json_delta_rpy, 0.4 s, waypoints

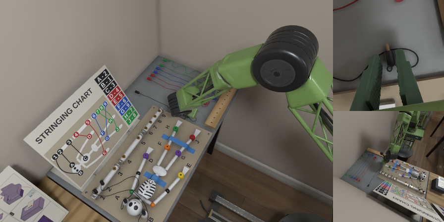R 875 -211 26, -2 -53 -85, -100 4 0, 21. Base. Camera 647 474 979, 28 -54 -80, -89 -46 0

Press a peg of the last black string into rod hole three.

{"arm": {"position": {"x": 0.2, "y": -0.6, "z": -20.9}}, "base": {"forward": 0.1, "left": 0.0, "turn_left": 0.0}}
